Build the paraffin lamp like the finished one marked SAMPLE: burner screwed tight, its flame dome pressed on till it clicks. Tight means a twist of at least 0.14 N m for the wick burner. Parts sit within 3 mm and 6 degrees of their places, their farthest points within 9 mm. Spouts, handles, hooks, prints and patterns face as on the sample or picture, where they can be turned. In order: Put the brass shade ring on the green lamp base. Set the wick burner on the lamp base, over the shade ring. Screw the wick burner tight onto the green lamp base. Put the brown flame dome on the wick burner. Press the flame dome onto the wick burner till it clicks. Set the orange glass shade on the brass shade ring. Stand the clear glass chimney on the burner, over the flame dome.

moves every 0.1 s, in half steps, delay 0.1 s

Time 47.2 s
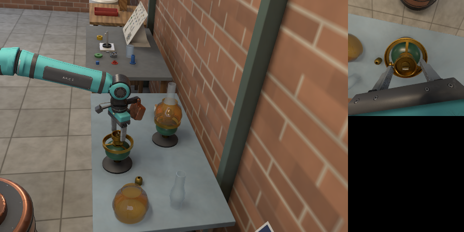C532 R462717533500600500433500574071

R500498500500368500500
R500498500500374500500
R498498500500404500500
R498496500500440500500
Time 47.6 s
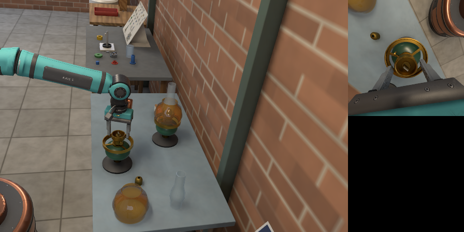C532 R462717533501600500400501502071

hold
R498498500500492502500
hold
R498498500500500500460
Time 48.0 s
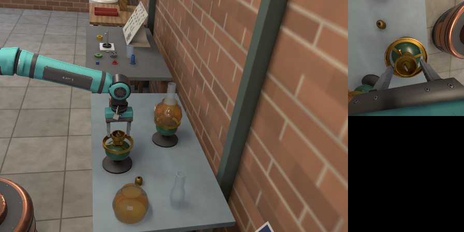C532 R462717533500600500403500476071

R498496500500500500460
R498496500500500500460
R498498500500500500490
R498498500500500500490
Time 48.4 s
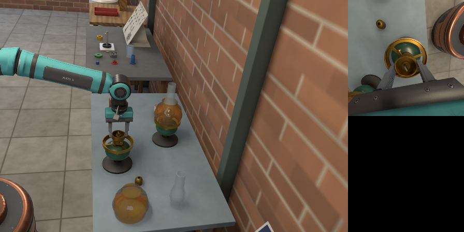C532 R462717533500600500403500476056

R498498500500500500490
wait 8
R498500500500542500500
R498502500500586500500
R500504500500616500500
R500504500500622500500
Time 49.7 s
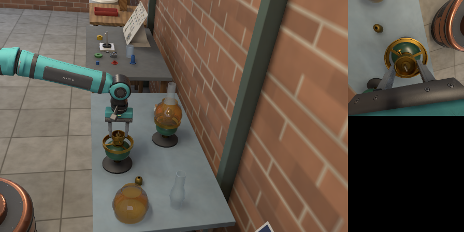C532 R462717533500600500400500497056

R498504500500624500500
R498504501500624500500
R498504501500624500500
R497504500500624500500
